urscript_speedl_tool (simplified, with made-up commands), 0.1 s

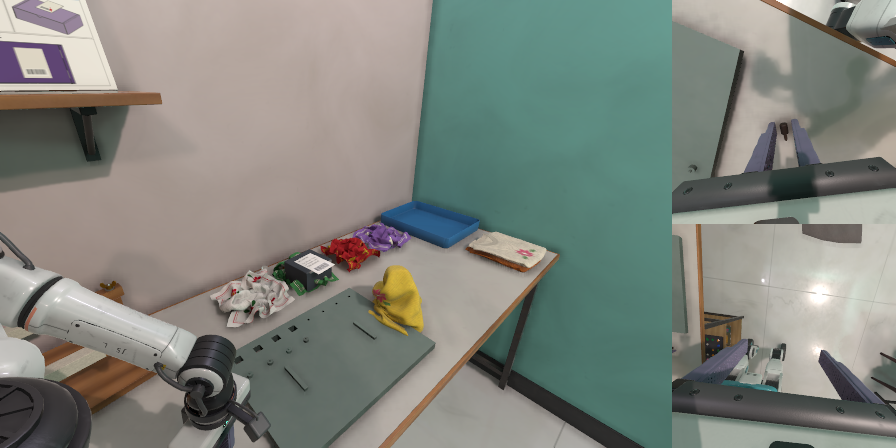R 356 198 27, 0 100 0, 66 0 -75, 128. L -200 600 312, -11 99 4, -31 0 -95, 28. Base. Head 49 24. Camera 614, 0 41 91, 100 0 0

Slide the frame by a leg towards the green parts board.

right: speedl(in_tool([0.000, 0.000, 0.000, 0.00, 0.00, 0.00]), a=5)
right: rq_move(0)
left: speedl(in_tool([-0.005, 0.000, -0.045, 0.00, 0.00, 0.00]), a=5)
left: rq_move(200)
set_base([0.000, 0.000, 0.00])
set_head([0.00, 0.00])
